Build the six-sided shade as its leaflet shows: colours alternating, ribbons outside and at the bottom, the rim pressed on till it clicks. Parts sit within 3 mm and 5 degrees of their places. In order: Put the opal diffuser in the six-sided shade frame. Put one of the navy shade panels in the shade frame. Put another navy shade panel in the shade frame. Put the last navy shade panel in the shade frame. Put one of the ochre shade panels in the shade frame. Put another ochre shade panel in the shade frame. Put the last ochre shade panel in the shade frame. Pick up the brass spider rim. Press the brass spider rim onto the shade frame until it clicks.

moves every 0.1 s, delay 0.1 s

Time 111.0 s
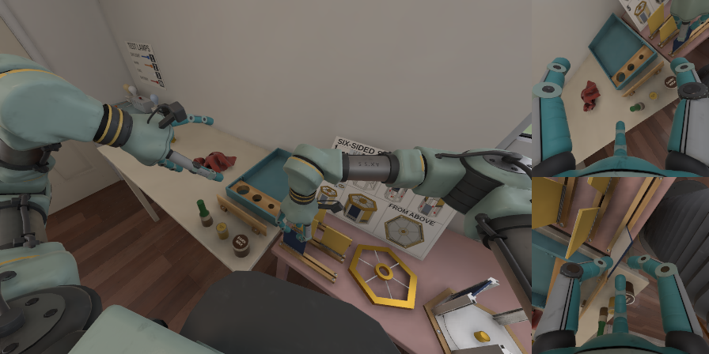C541 R520619320502600503441503419026t500479647i518510647m482510647e587553299 L461563335550568553562515423142t500582647i571459647m429459647e378567306

R500516497501502499500t500505498i494497497m506496497
R501517498t500503500i497498500m503498500
R501515499t500504500i496498500m503498500
R501511499t500503501i498499501m502499501
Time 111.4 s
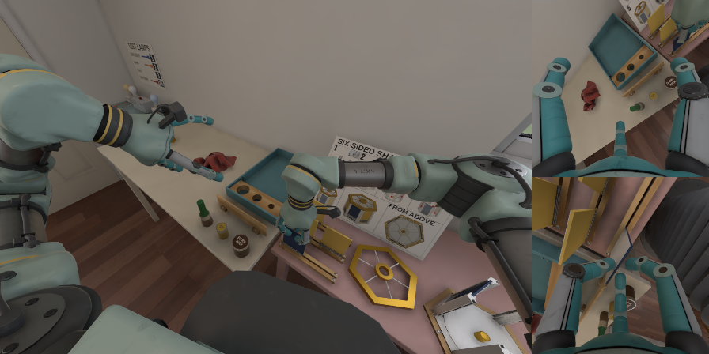C541 R520624320503600503439504421018t500483646i514508646m486508646e586556299 L461563335550568553562515423142t500582647i571459647m429459647e378567306

R501507499t500504500i496498500m503498500
Rt500504500i496498500m504498500
Rt500505500i496498500m504498500
Rt500504500i496498500m504498500
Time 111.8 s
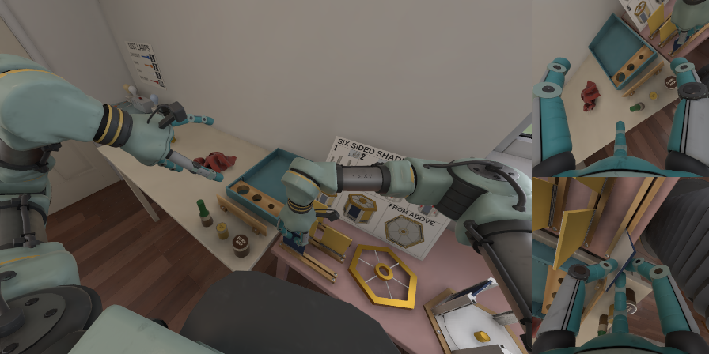C541 R520626320503600503439504421008t500488647i510506647m489506647e586558299 L461563335550568553562515423142t500582647i571459647m429459647e378567306

Rt500499500i498498500m504497500
Ri501500500m504497500
Rm505496500
Rt500508497i492495495m508495495
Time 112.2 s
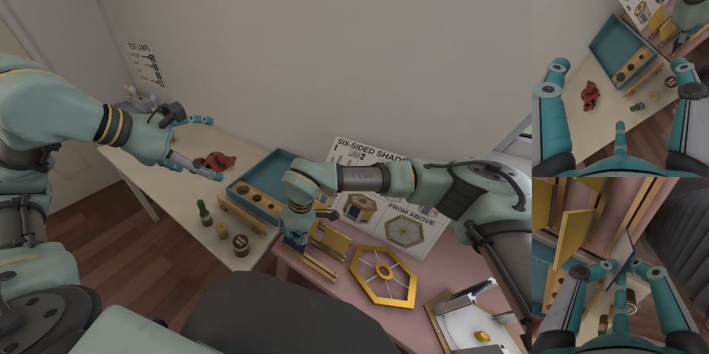C541 R521626320503600503439504421006t500486647i510506647m493505647e586558299 L461563335550568553562515423142t500582647i571459647m429459647e378567306

R500497499t500521489i476486483m522487482
R500490498t500531479i465480468m532480466
R500480498t500532476i465479463m534479462
R500465498t500531477m534479462
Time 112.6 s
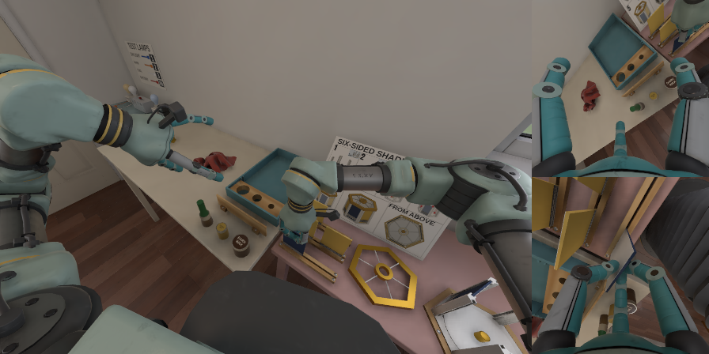C541 R520624320503600504439505421000t500490646i505504645m496504645e586556299 L461563335550568553562515423142t500582647i571459647m429459647e378567306

R500452498499500501500i466479464
R501437499499499501500
R503427498498498502500
R513423494498493502500
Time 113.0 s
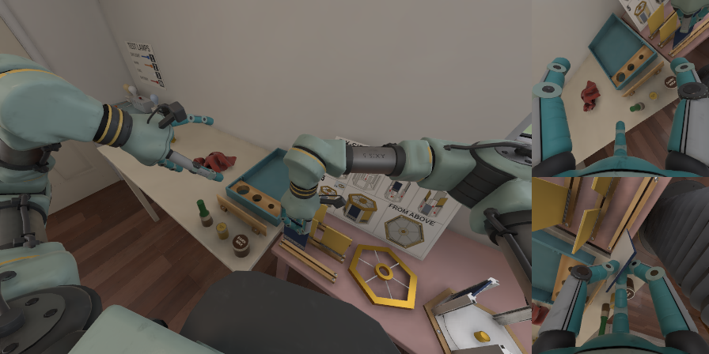C541 R521610320502600503439504420000t500490646i505504645m496504645e587549299 L461563335550568553562515423142t500582647i571459647m429459647e378567306

R526426488497487501500
R544439480498479501500
R560454473498472501500
R572471467499468500500
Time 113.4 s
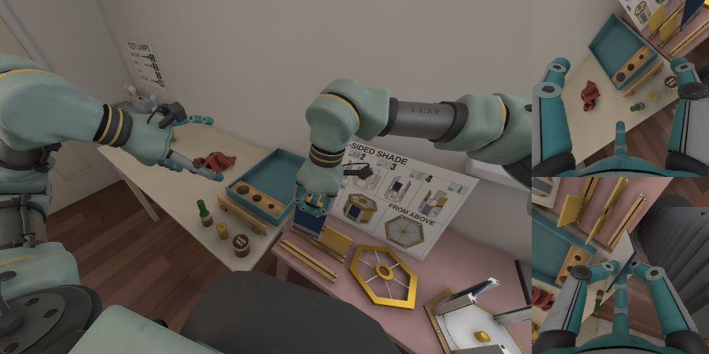C542 R529584318501600501452501412000t500490646i505504645m496504645e593529295 L461558336550568553562515423142t500582647i571459647m429459647e378562307

R577484464499465500500
R579493463499464500500
R580497463499463500500
R580499463500463500500
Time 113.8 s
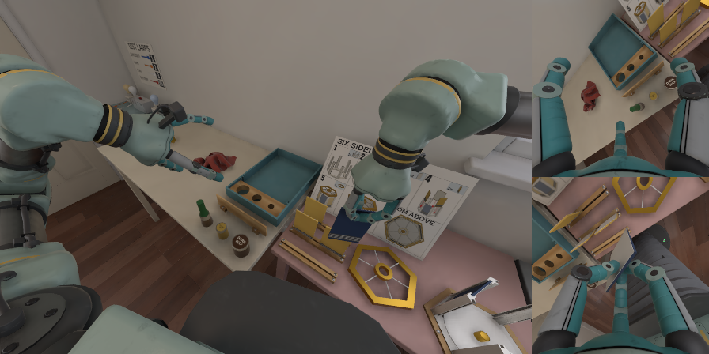C541 R555584305500600500492500400000t500490646i505504645m496504645e617528271 L461563335550568553562515423142t500582647i571459647m429459647e377567306

R581499463500463499500
R581500463500463499500
R581500463500463499500
R580500462499463499500
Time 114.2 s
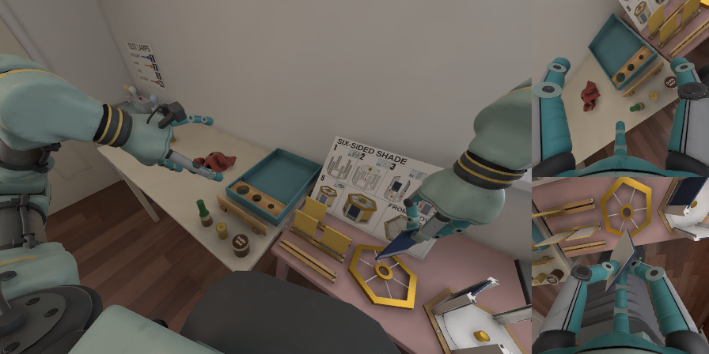C541 R578584295500600500526500403000t500490646i505504645m496504645e629530253 L461563335550568553562515423142t500582647i571459647m429459647e377567306

R580500462499463499500
R580500463500463499500
R580500463500463500500
R580500463500463500500
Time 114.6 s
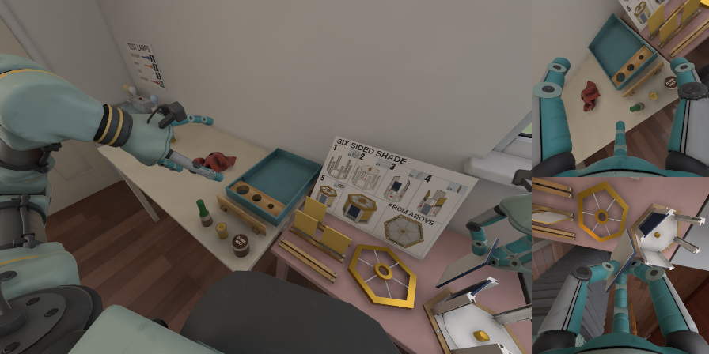C541 R603584284500600500561500421000t500490646i505504645m496504645e638534228 L461563335550568553562515423142t500582647i571459647m429459647e377567306

R580500463499463499500
R580500464499463499500
R579500465499464499500
R574500467499466499500
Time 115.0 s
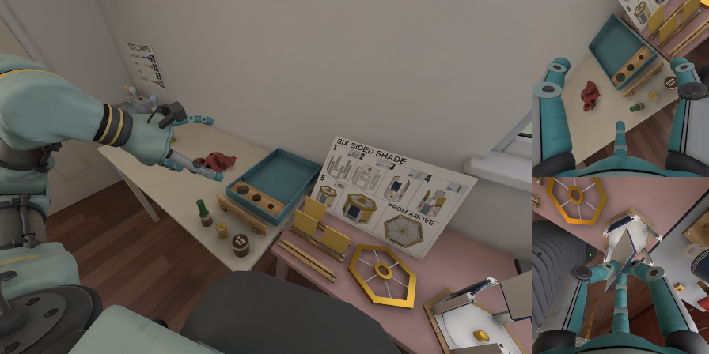C541 R628580275500600500587500451000t500490646i505504645m496504645e641538210 L461558337550568554562515423142t500582647i571459647m429459647e377562308

R566500470500470499500
R552503476500476498500
R539506482500482498500
R523509489499489498500
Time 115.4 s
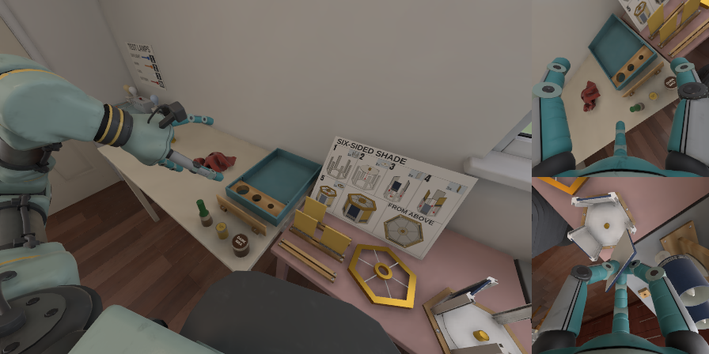C541 R649581266500600500598500482000t500490646i505504645m496504645e641546200 L461558337550568554562515423142t500582647i571459647m429459647e377562308

R512510494
R504509497
R501507498
R499506499
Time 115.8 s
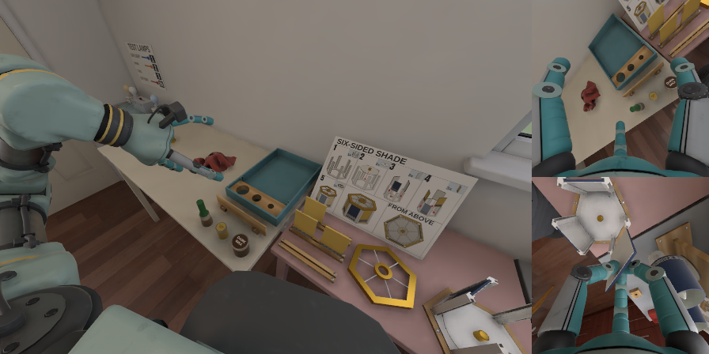C541 R652584265501600500599499487000t500490646i505504645m496504645e641547199 L460558337550568554562515423142t500582647i571459647m429459647e377562308

R499505499
hold
hold
hold
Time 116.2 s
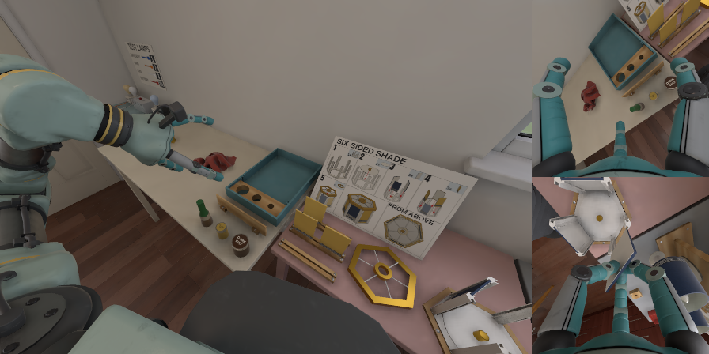C541 R652586265501600499599499487000t500490646i505504645m496504645e641548199 L461558337550568554562515423142t500582647i571459647m429459647e377562308

hold
hold
hold
R498498499
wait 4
R499499500500499500500
R500500501
R500501502
R500503501
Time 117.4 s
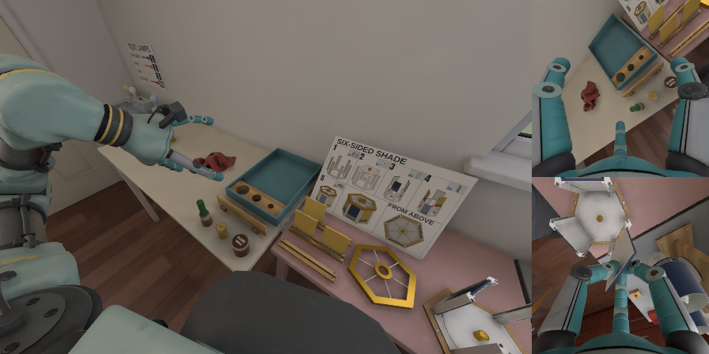C541 R652586265501600500599499488000t500490646i505504645m496504645e641548199 L460558337550568554562515423142t500582647i571459647m429459647e377562308

R499504500
R499504499
R499505499
R499505499
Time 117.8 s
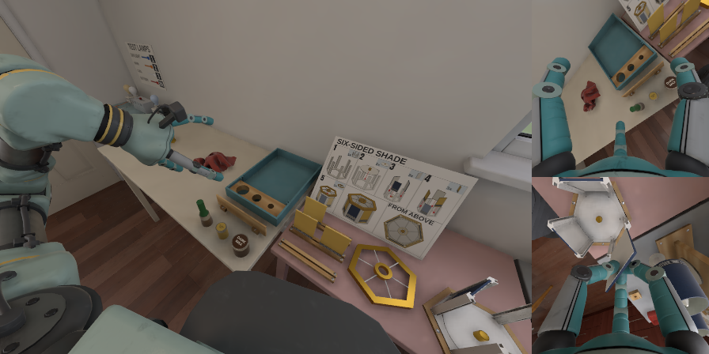C541 R652588265501600499599499488000t500490646i505504645m496504645e641548199 L461558337550568554562515423142t500582647i571459647m429459647e377562308

hold
hold
hold
hold
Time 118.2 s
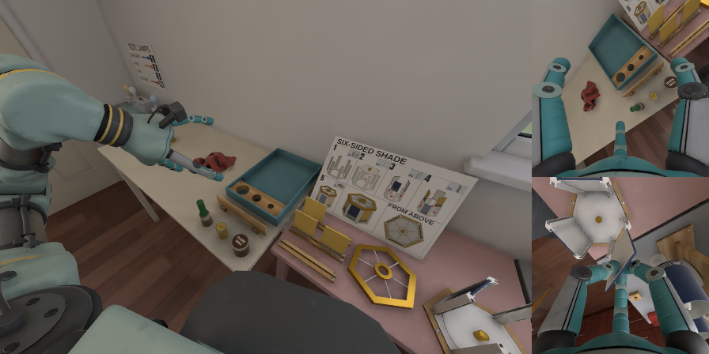C541 R652589266501600499599499488000t500490646i505504645m496504645e641549199 L461558337550568554562515423142t500582647i571459647m429459647e377562308

R499507498
R500518498
R500534498
R500546498
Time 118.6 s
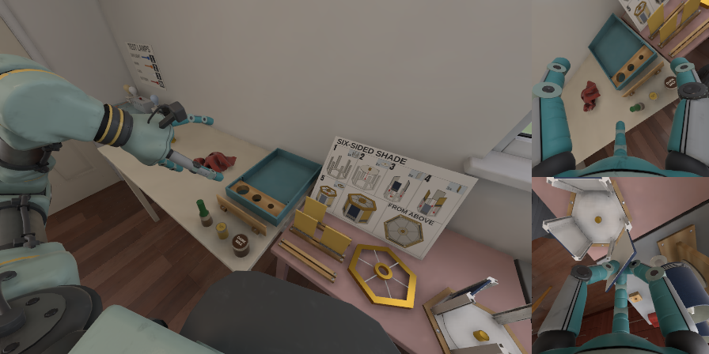C541 R652593265501600499599499488000t500490646i505504645m496504645e641549198 L461558337550568554562515423142t500582647i571459647m429459647e377562308

R500554498
R499556498
R499550498
R499540499
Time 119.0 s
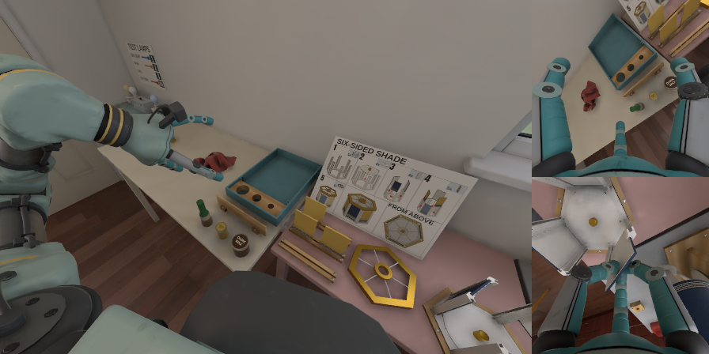C541 R652609265501600499599499488000t500490646i505504645m496504645e641553196 L460558337550568554562515423142t500582647i571459647m429459647e377562308

R499529499
R499519499
R499510499
R499504499
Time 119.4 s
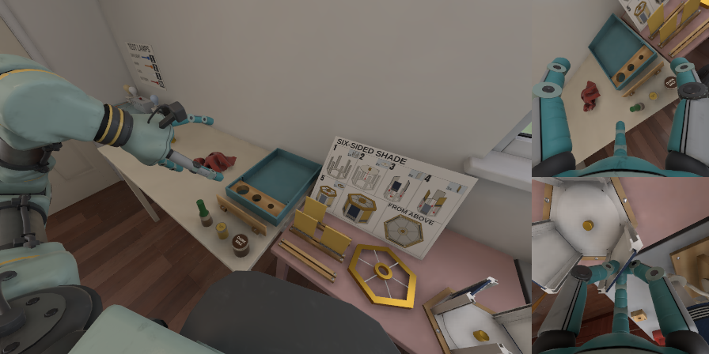C541 R652619265501600499599499488000t500490646i505504645m496504645e640555196 L461558337550568554562515423142t500582647i571459647m429459647e377562308

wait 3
Rt500524484i472483475m528483474
R499497499t500509495i489494493m511493493
Rt500499500i501500500m499500500
Rt500498500i502501500m499501500
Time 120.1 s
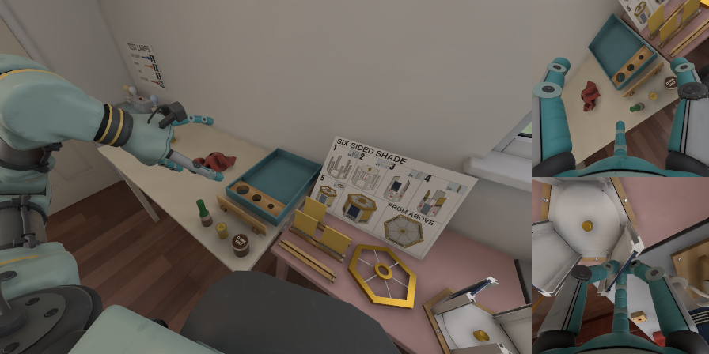C541 R652620265501600499599499488000t500489646i506505645m495504646e640555196 L461558337550568554562515423142t500582647i571459647m429459647e377562308

Rt500498499i502501499m498501499
Rt500497499i503501499m497501499
Rt500490500i509505501m489506500
Rt500490501i510505502m489505501
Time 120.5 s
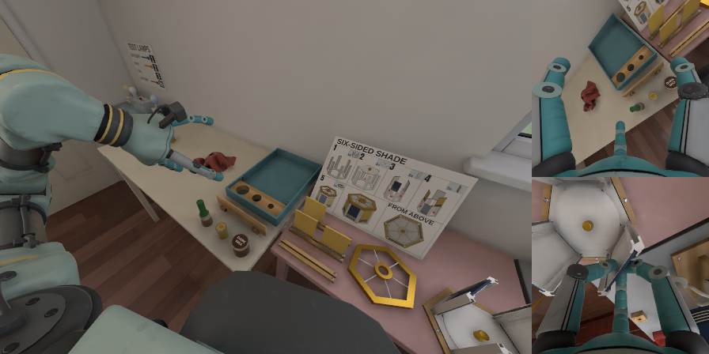C541 R652620265501600500599499488006t500486646i508506645m493506646e640555196 L460558337550568554562515423142t500582647i571459647m429459647e377562308

Rt500495501
R500497499t500498501i506503501m494503501
R500490499t500497500i506503500m494503500
R499480500
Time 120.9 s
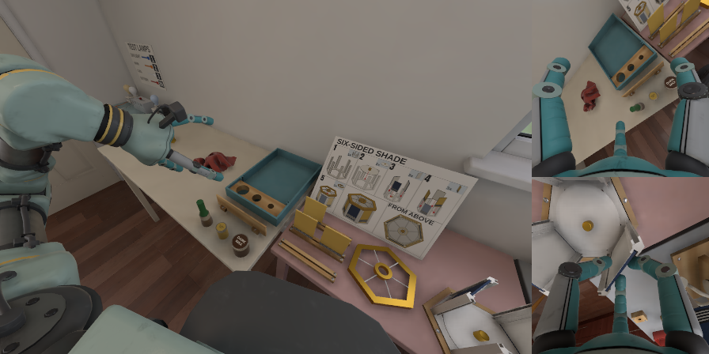C541 R652619265501600499599499488029t500477647i519511647m481511647e640555196 L461558337550568554562515423142t500582647i571459647m429459647e377562308

R497466501500499500500
R492456503500498500500t500499500
R476456512500493500500
R458464523501487500500
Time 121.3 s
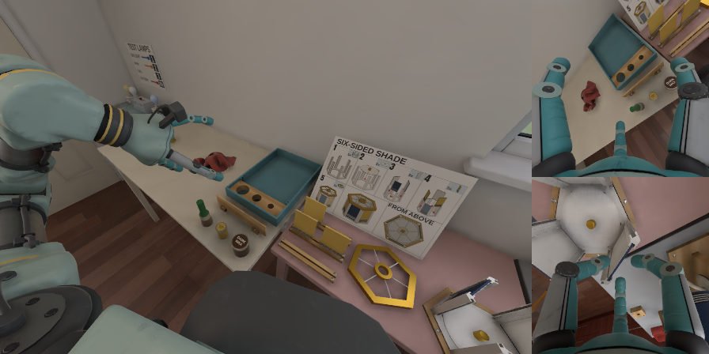C541 R652611265501600500599499489036t500475646i522513646m477513646e640554196 L460558337550568554562515423142t500582647i571459647m429459647e377562308

R441477533500482499500
R431488539500479499500
R425495541500478500500
R423498542501477500500
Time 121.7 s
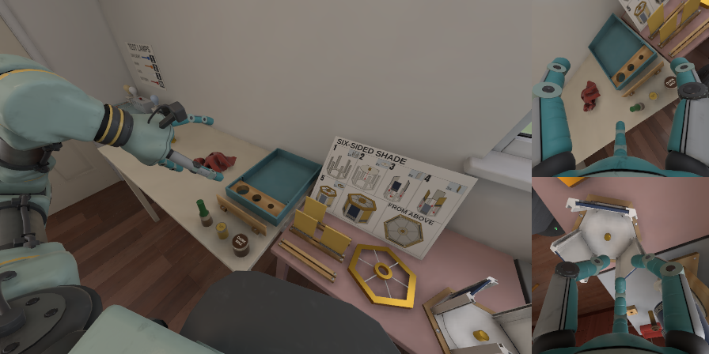C541 R634602276502600500600498508036t500474646i523513646m477513646e642545208 L460558337550568554562515423142t500582647i571459647m429459647e377562308

R422499542501477500500
R422499542501477500500
R421499543501477501500
R421499543501477501500
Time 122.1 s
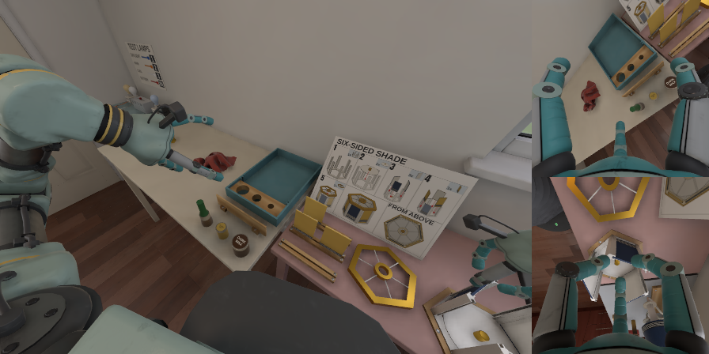C541 R610602289503600501595497532036t500474646i523513646m477513646e641538230 L461558337550568554562515423142t500582647i571459647m429459647e377562308

R422500543501477500500
R422500543501477500500
R422500542501477500500
R422499542501477500500
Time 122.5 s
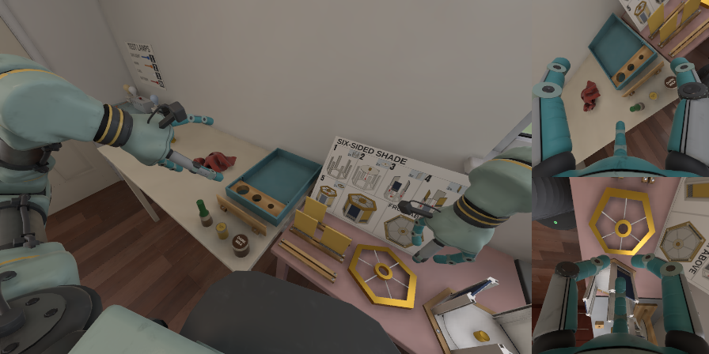C541 R589607299503600502586496551036t500474646i523513646m477513646e635539247 L461563335550568553562515423142t500582647i571459647m429459647e377567306

R424499541501478500500
R427501539501478500500
R438509534501482500500
R452518527501485500500t500504500i497498500m503498500
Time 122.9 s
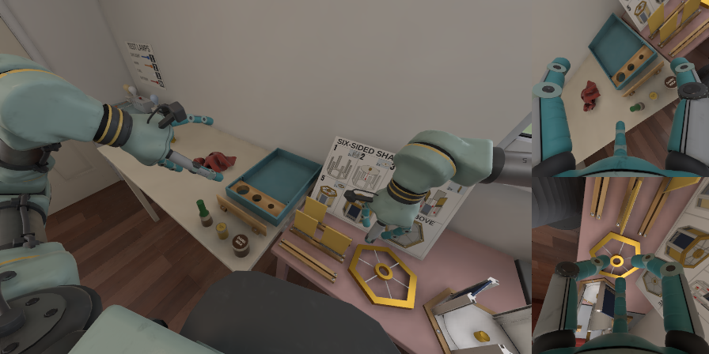C541 R563607314503600503569496572036t500474646i523513646m477513646e616536275 L461563335550568553562515423142t500582647i571459647m429459647e377567306

R471525517t500505500i496498500m504498500
R485527509500495500500t500504500i496498500m504498500
R495523503t500503499i496497499m505497499
R499517500t500510496i487493494m513492494
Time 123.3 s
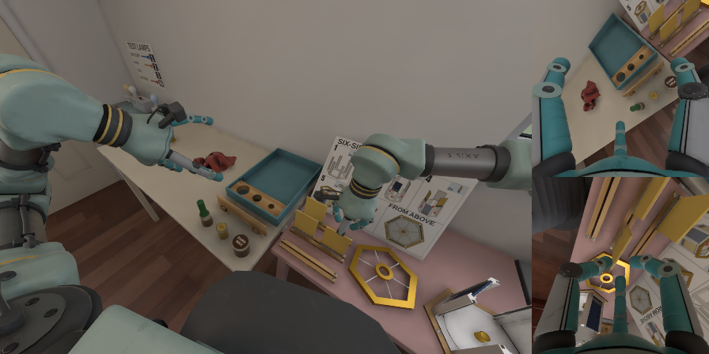C541 R554614320503600503561495579028t500479646i519511646m480511646e611540282 L461563335550568553562515423142t500582647i571459647m429459647e378567306

Rt500499500i500500501m500500501
R500504499i503502502m497502502
Rt500495502
hold
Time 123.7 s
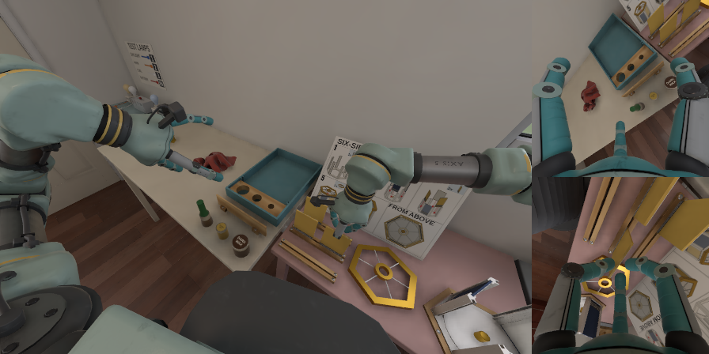C541 R553618320503600503561495579021t500481646i516509646m484509646e610543283 L461563335550568553562515423142t500582647i571459647m429459647e377567306

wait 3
R502499499
hold
hold
R502499498
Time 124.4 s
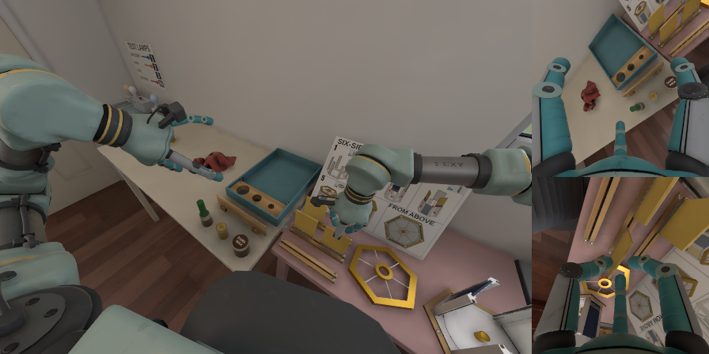C541 R553619321503600503561495579026t500479646i518511647m482510647e610543283 L461563335550568553562515423142t500582647i571459647m429459647e377567306

hold
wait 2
R500499499
R501502499t500501500i499499500
R502508498501500500500
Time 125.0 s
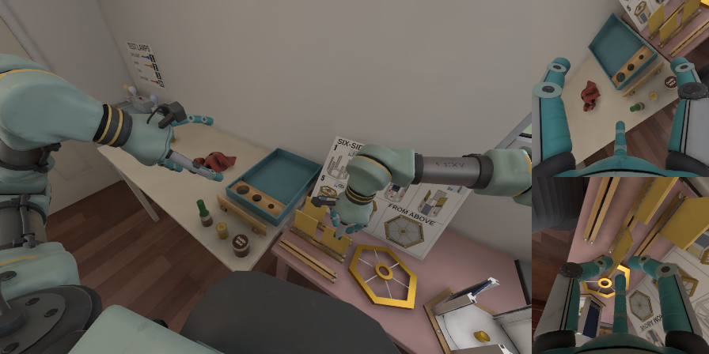C541 R554619320503600503561495579026t500479646i518511647m482510647e610543283 L461563335550568553562515423142t500582647i571459647m429459647e377567306

R502514498t500502500i497498499m503498499
R502517498t500506498i491495496m510494496
R501516498t500504500i496498500m504497500
R501513498t500503501i498499501m502499501
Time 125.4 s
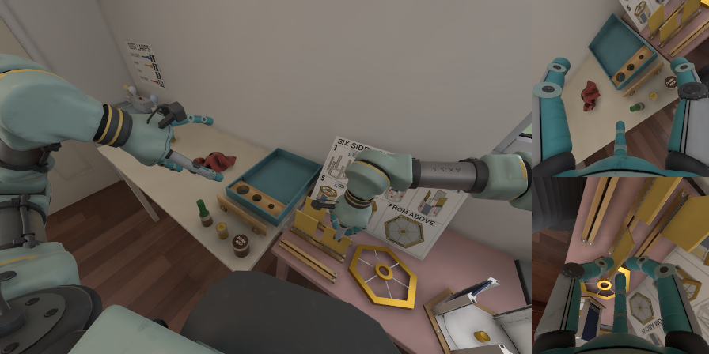C541 R554623320503600504561495579014t500483645i513507645m488507645e611546283 L461563335550568553562515423142t500582647i571459647m429459647e377567306

R500509499t500502501i499499502m501499502
Rt500504501i497498501m503498501
Rt500505500i496498500m504498500
Rt500505500i495497500m505497500
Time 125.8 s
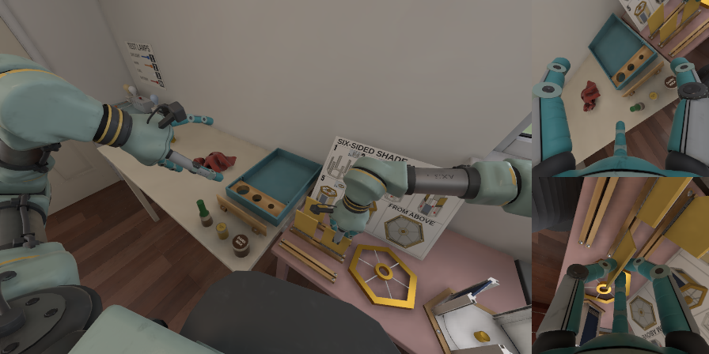C541 R554626320503600504561495579011t500486647i511507647m489506647e611548284 L461563335550568553562515423142t500582647i571459647m429459647e377567306

Rt500501500i495497500m505497500
Ri500499499m505496499
Rt500511495i490493493m511493493
Rt500524486i476485480m524485480
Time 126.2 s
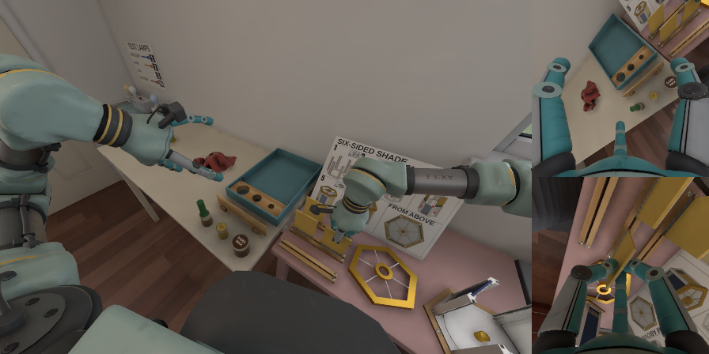C541 R554626320503600504561495579005t500487648i508505647m493505648e611548284 L461563335550568553562515423142t500582647i571459647m429459647e377567306

Rt500533475i465479465m534479464
R501494498t500533474i464479462m534478462
R500485498t500532475i465479463
R500471498t500531476m534478462
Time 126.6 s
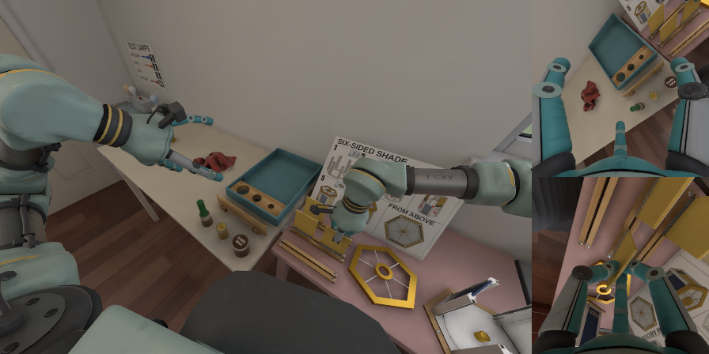C541 R554626320503600504561495579000t500491646i505504645m496504646e611548284 L461563335550568553562515423142t500582647i571459647m429459647e377567306

R500455498499500501500
R501440499
R501427499498500502500
R507420496497505502500
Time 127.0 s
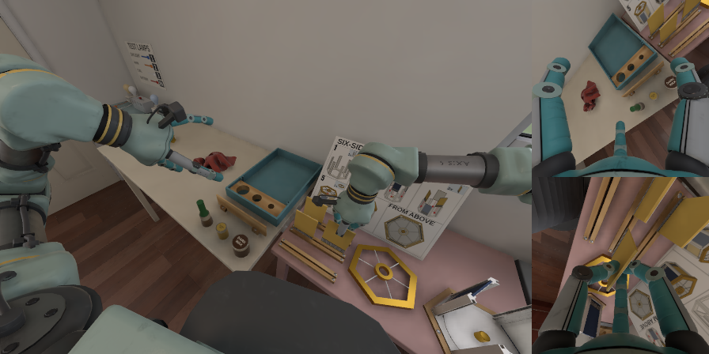C541 R554615320503600504561495579000t500491646i505505645m496504646e611540282 L461563335550568553562515423142t500582647i571459647m429459647e377567306

R517420492497515502500
R528431487498527502500
R538450482498537502500
R544469479499543502500
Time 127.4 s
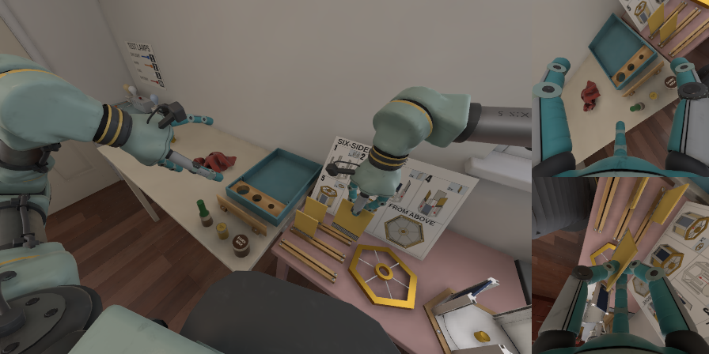C541 R558591319501600501570498571000t500491646i505505645m496504646e613527274 L461563335550568553562515423142t500582647i571459647m429459647e377567306

R547484478499547501500
R548493477499548500500
R548498477499549500500
R548499477500549500500
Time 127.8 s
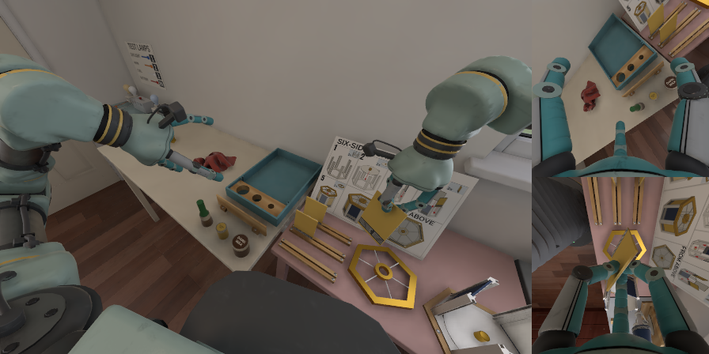C541 R573584312500600500597501524000t500491646i505505645m496504646e624526259 L461563335550568553562515423142t500582647i571459647m429459647e377567306

R548499477500549500500
R548499477500548499500
R548500477499548499500
R548500477499548500500
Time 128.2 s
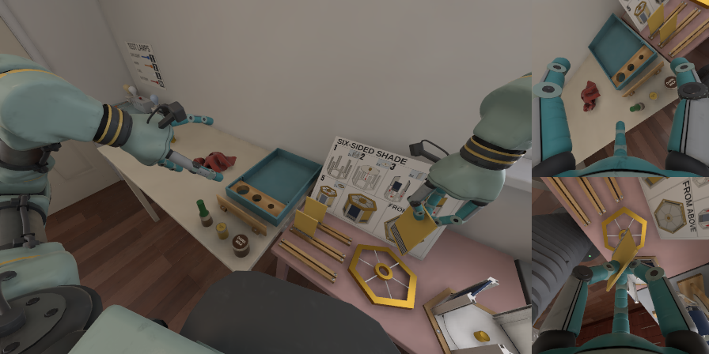C541 R588584305499600500596501472000t500491646i505505645m496504646e632529247 L461563335550568553562515423142t500582647i571459647m429459647e377567306

R547500477499549500500
R547499477500549500500
R548500477500548499500
R548500477499548499500
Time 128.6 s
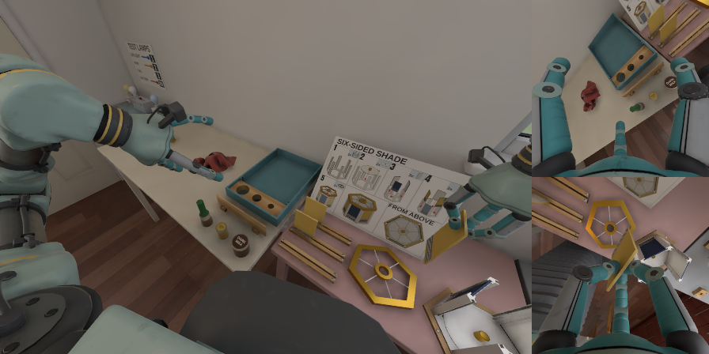C541 R601584299499600500573500432000t500491646i505505645m496504646e636532238 L461563335550568553562515423142t500582647i571459647m429459647e377567306

R548500477499548499500
R547499478499549499500
R547499478500549499500
R547500477500548500500
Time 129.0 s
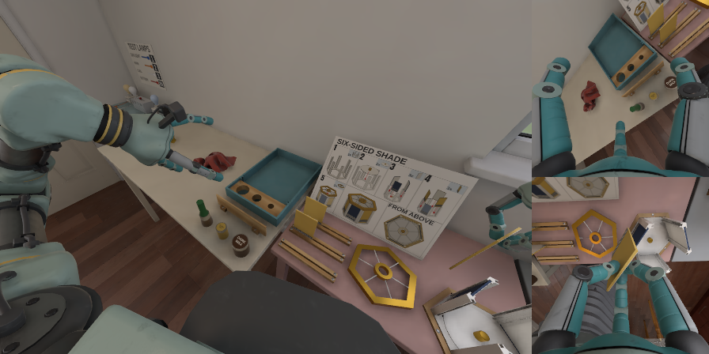C541 R616584292499600499529500404000t500491646i505505645m496504646e639536226 L461563335550568553562515423142t500582647i571459647m429459647e377567306

R547500477500548500500
R546499478499547500500
R543499479499544499500
R537501482499539499500
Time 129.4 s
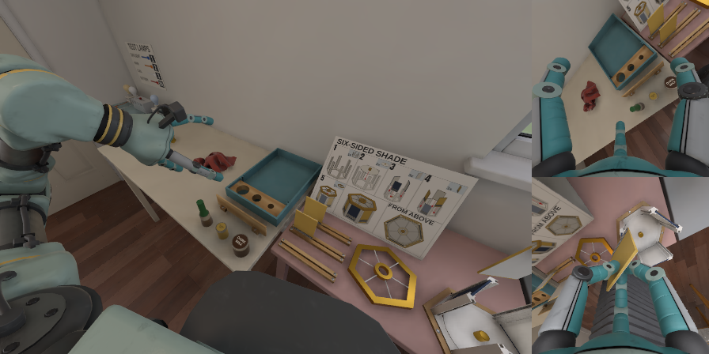C541 R631584285499600500477500403000t500491646i505505645m496504646e641541217 L461563335550568553562515423142t500582647i571459647m429459647e377567307

R530504485499531499500
R521508489500522499500
R512511493500513499500
R505511496
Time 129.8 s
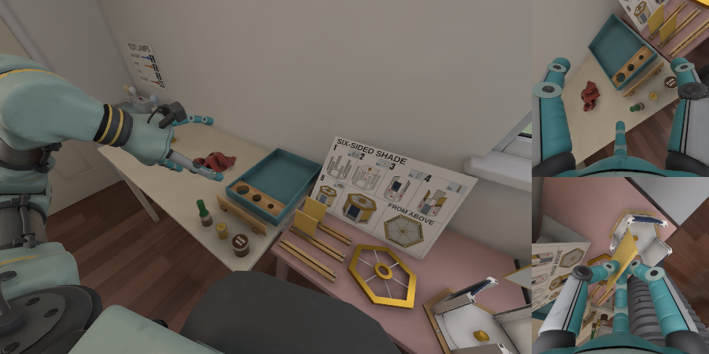C541 R642586280499600499442499419000t500491646i505505645m496504646e641544212 L461563335550568553562515423142t500582647i571459647m429459647e377567307

R501509498
R499507499
R499506499
R499504499
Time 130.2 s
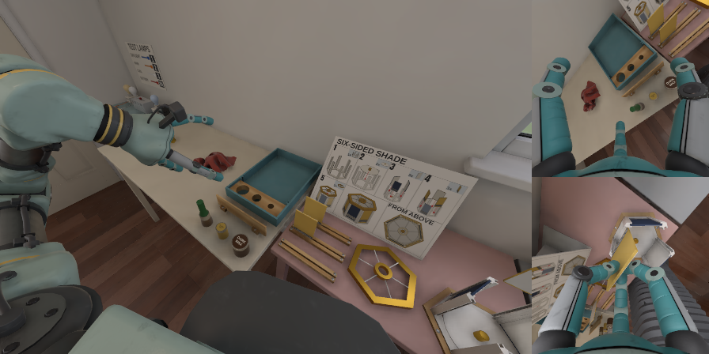C541 R643589280500600499439499421000t500491646i505505645m496504646e641546211 L461563335550568553562515423142t500582647i571459647m429459647e377567307

hold
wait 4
R499499500
R498499500
hold
